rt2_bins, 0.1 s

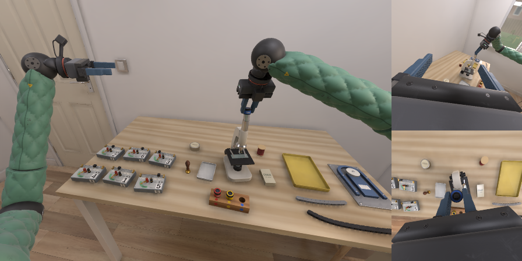R 748 -18 328, 33 11 -94, 32 -95 0, 27. L 672 497 467, 54 -84 -7, -84 -54 -2, 110. Camera 149 27 575, 83 22 -52, 26 -97 0

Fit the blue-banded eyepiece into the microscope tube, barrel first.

0 128 128 128 128 127 128 255 128 128 128 128 128 128 0
